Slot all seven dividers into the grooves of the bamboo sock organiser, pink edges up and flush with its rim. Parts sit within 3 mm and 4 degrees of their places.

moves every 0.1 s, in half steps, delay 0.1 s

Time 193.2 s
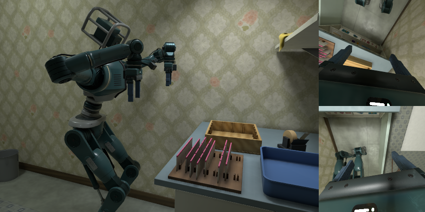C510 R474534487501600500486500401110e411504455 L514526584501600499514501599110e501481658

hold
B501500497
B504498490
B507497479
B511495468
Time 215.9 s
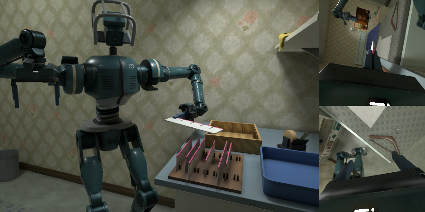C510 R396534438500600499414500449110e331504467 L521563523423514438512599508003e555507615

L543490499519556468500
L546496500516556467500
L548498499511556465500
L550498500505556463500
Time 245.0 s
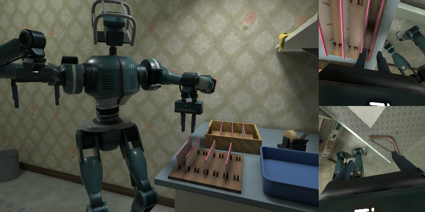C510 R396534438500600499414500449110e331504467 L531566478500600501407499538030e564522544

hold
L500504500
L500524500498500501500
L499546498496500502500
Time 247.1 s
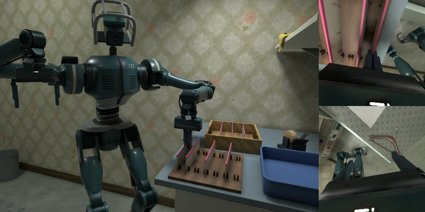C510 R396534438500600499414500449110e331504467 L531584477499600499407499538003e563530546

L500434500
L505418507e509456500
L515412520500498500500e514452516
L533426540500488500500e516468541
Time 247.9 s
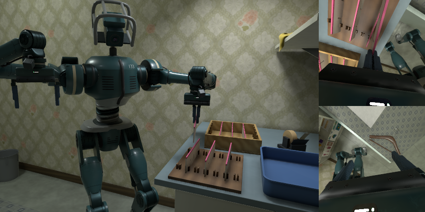C510 R396534438500600499414500449110e331504467 L541560491499600499402499521003e568518561

L566500587500452500500
L569500588502450499500
L569500588502450499500
L566500587502452499500
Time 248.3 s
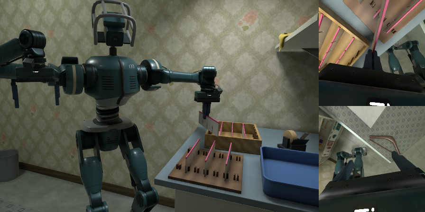C510 R396534438500600499414500449110e331504467 L557559510499600499401499484003e568516584

L566498587501452497500
L569500588501450497500
L569500588500450500500
L569502588500450500500
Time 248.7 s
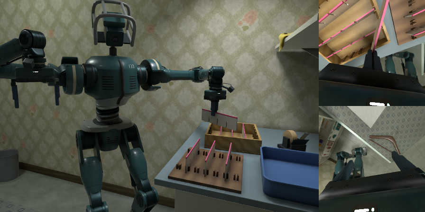C510 R396534438500600499414500449110e331504467 L573560531500600499416500445003e562512604

L569504588502452499500
L569510588502452499500
L566516585499452498500
L563520584501452497500
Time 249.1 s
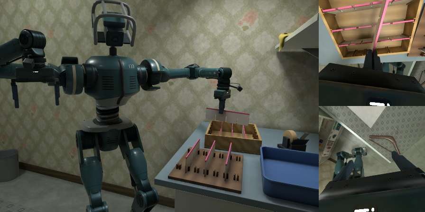C510 R396534438500600499414500449110e331504467 L588561550500600499442499419003e555507616

L559520575502458499500
L549518562502468499500e490502513
L535514546499482498500
L522508530499492498500
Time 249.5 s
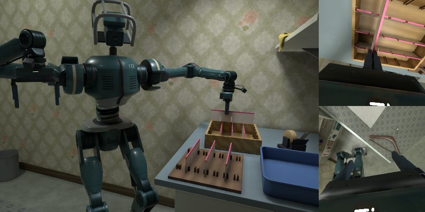C510 R396534438500600499414500449110e331504467 L599565564500600500465500406003e551506621

L510504513
hold
hold
hold
hold
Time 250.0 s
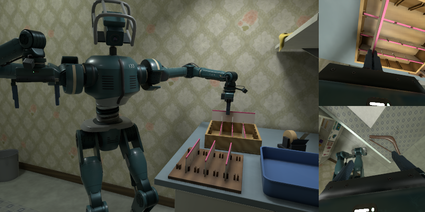C510 R396534438500600499414500449110e331504467 L602566568501600499469500405003e550506622

L502506499
L504512498497500499500
L502516499
L500518500
L500518500
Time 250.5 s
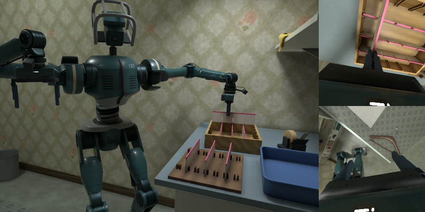C510 R396534438500600499414500449110e331504467 L603568567501600498469499405003e550506622

L500520500
L500528500
L500536500
L500540500
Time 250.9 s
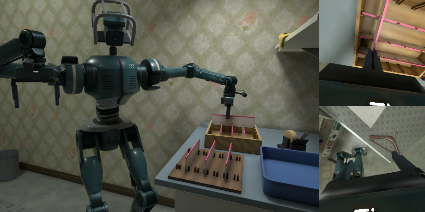C510 R396534438500600499414500449110e331504467 L603572567501600498469499405003e550506622

L498542501
L500538500
L500532500
L500524500
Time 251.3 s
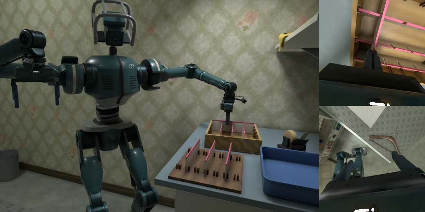C510 R396534438500600499414500449110e331504467 L603582567501600498469499405003e552506620

L500516500
hold
hold
hold
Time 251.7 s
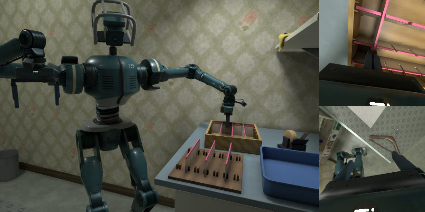C510 R396534438500600499414500449110e331504467 L603586567501600498469499405003e553506619

L500502500499500498527
hold
hold
hold
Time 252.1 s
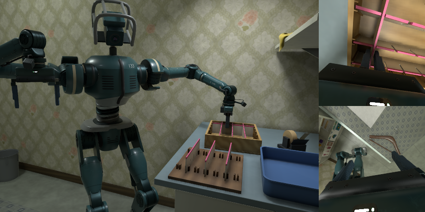C510 R396534438500600499414500449110e331504467 L603586567501600498469499405017e552506619

hold
hold
L500488500
L500468500
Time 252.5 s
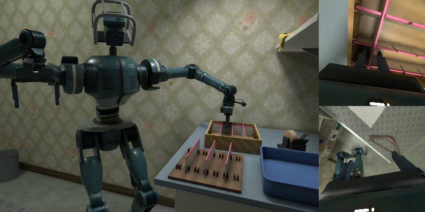C510 R396534438500600499414500449110e331504467 L603586567501600498469499405030e552506619

L498446495500502500500
L492428486
L476428465501512502500
L457446438501526502500
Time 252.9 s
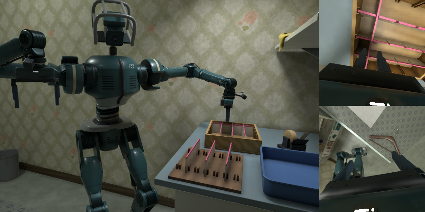C510 R396534438500600499414500449110e331504467 L602573565501600498467499406030e551505621

L444468417500538500500
L441486410500544500500
L438498407499550503500
L438502409499550503500
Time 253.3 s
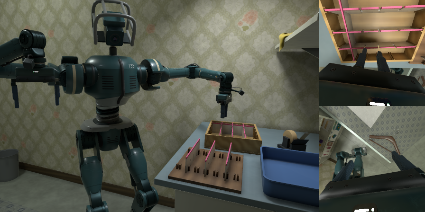C510 R396534438500600499414500449110e331504467 L591567550501600498445499417030e554507617

L438500409500548500500
L438500407500548500500
L438500407501550502500
L438500407501550502500e535520419
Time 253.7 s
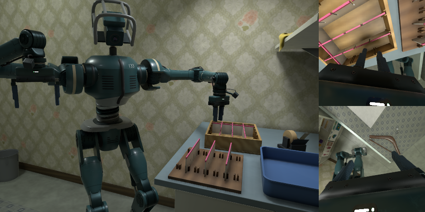C510 R396534438500600499414500449110e331504467 L575567528500600498415499447030e561511605

L438500409498548501500
L438500409498548501500
L439502411501548502500
L439500406500548500500
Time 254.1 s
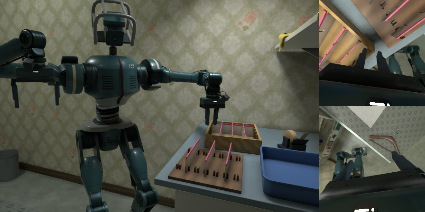C510 R396534438500600499414500449110e331504467 L562567508499600499402499481030e568516587

L438500409498548501500
L437500410498548501500
L443500414500546500500
L447500418500542500500
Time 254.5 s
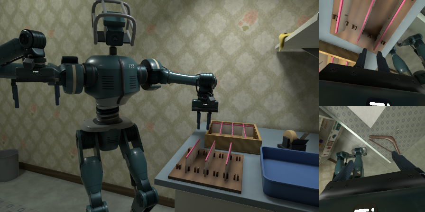C510 R396534438500600499414500449110e331504467 L550567491499600499401499513030e569520564

L453500433498532501500
L465500450498518501500
L480500469500508500500
L493500488500502500500
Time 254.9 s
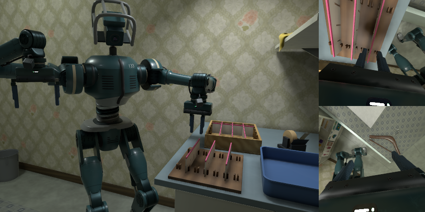C510 R396534438500600499414500449110e331504467 L539567475498600500407499537030e565521547

hold
hold
L500500500
L500504500
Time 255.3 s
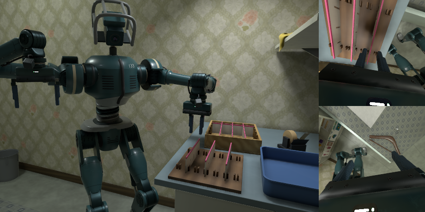C510 R396534438500600499414500449110e331504467 L539567474498600500407499537030e564521545

L500524500e501500502
L500546500499500498500e500512504
L500560500e498522505
L500564500
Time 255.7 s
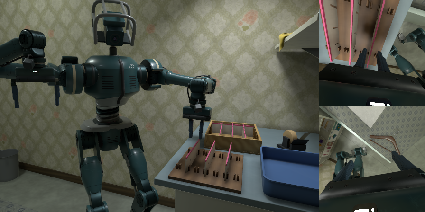C510 R396534438500600499414500449110e331504467 L539572474499600499407499537030e564522546

L501554502
L501540502
L500522500
hold
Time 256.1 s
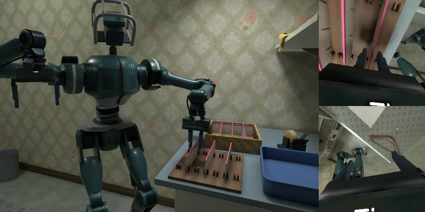C510 R396534438500600499414500449110e331504467 L539584474499600499407499537030e564527546

hold
hold
L500498500500500500470
hold
L500500500
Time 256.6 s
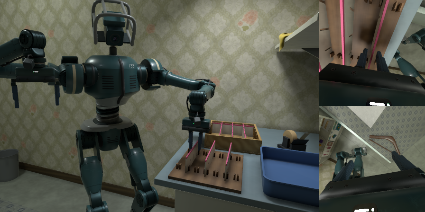C510 R396534438500600499414500449110e331504467 L539584474499600499407499537026e563527546

hold
hold
hold
L500492500
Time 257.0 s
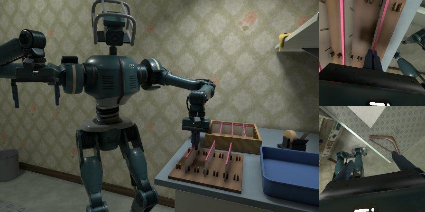C510 R396534438500600499414500449110e331504467 L539584474499600499407500537003e563527546

L500478500
L500456500
L500436500
L504420505
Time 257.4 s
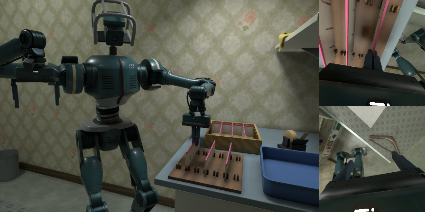C510 R396534438500600499414500449110e331504467 L539579474499600499407500537003e564525546

L514412518500498500500
L530426539500488500500
L549454566500470500500
L560480583500456500500
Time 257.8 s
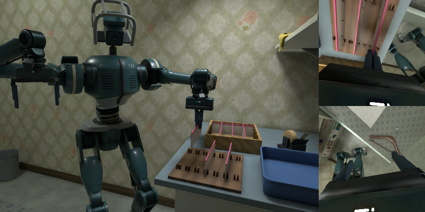C510 R396534438500600499414500449110e331503467 L542562479499600499406500534003e566519550

L563494588500450500500
L563498588502446499500
L565500587502446499500
L565500587502446499500
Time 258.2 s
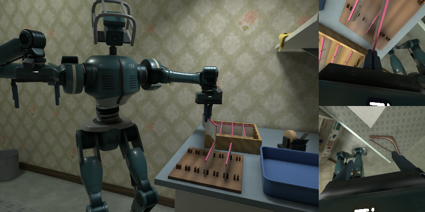C510 R396534438500600499414500449110e331504467 L557560499500600499400500493003e569517571

L565500587500444500500
L563500588500444500500
L565500589502444499500
L565502587502446499500
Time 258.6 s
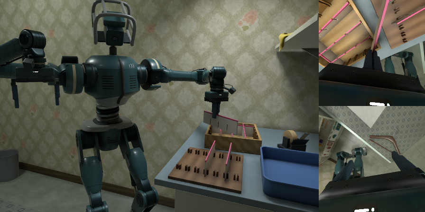C510 R396534438500600499414500449110e331504467 L571560519500600499412499453003e566514592

L565506587502446499500
L563510588501444497500
L562516586499446498500
L560518583500448500500
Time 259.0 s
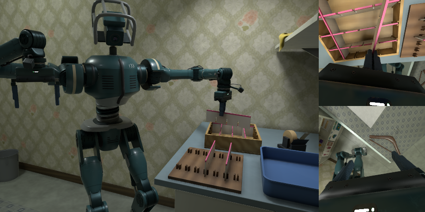C510 R396534438500600499414500449110e331504467 L585562537501600499438500421003e560510607

L556520578502452499500e479494537
L545518563501464497500
L536514548499478498500
L522508530500490500500
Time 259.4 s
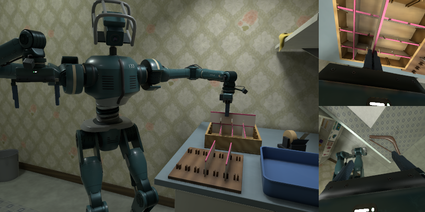C510 R396534438500600499414500449110e331504467 L597566553501600499466500406003e555508616

hold
L501500502
hold
hold
L500506500
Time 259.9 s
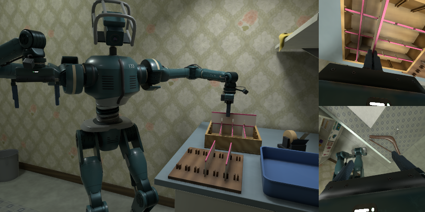C510 R396534438500600499414500449110e331504467 L599566555501600499469500405003e554508617

L499510498498500501500
L499514498
L500518500
L500520500
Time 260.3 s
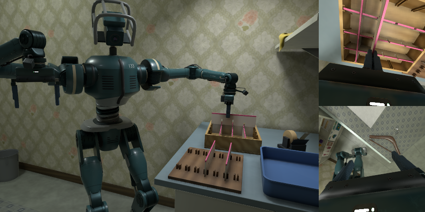C510 R396534438500600499414500449110e331504467 L599568555501600499469499405003e554508617

L500520500
L500528500
L498536501
L500540500
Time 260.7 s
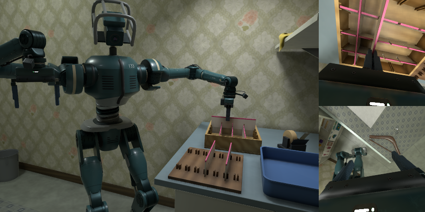C510 R396534438500600499414500449110e331504467 L599574555500600498468499405003e555508616

L500540500
L500538500
L501532502
L501524502
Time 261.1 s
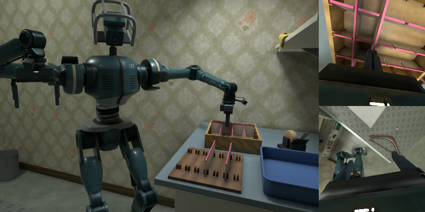C510 R396534438500600499414500449110e331504467 L599582555500600498469499405003e556508615

L500514500
L500508500
hold
L500502500499500498500
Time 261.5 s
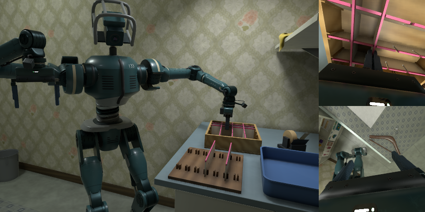C510 R396534438500600499414500449110e331504467 L599586555500600499468499405003e556509614

hold
L500502500499500498527
hold
hold
hold
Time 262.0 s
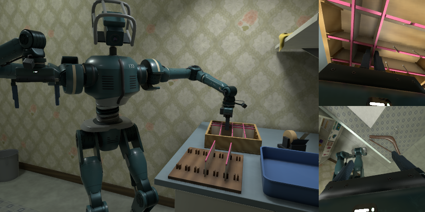C510 R396534438500600499414500449110e331504467 L599586555501600498468498405017e556509614

hold
hold
L500498500
L500480500
L499458498
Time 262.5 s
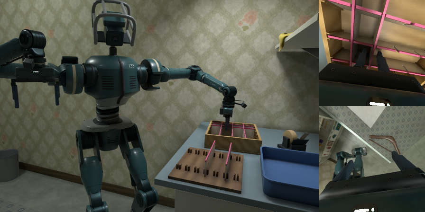C510 R396534438500600499414500449110e331504467 L599586555501600498468499405030e556508615

L496436491500502500500
L490426478500506500500
L476436450501522502500
L462456423501538502500
